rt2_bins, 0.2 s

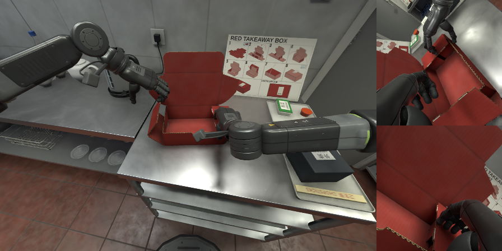R 518 -110 879, 38 0 -93, 93 1 38, 65, tips 15 7 125, 21 87 125, 4 87 125, -12 87 122, -28 89 109. L 552 139 975, 22 6 -97, -6 100 5, 74, tips 15 7 124, 23 -80 105, 4 -84 111, -13 -79 106, -26 -32 62. Base. Head 0 38. Camera 151 1 1276, 69 0 -73, 1 -100 0

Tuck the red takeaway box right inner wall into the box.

0 128 128 128 128 128 128 122 128 128 128 128 128 128 128 128 128 128 128 128 128 128 128 123 135 133 85 153 118 57 128 128 128 128 128 128 128 128 128 128 128 128 128 128 128 128 128 128 128 128
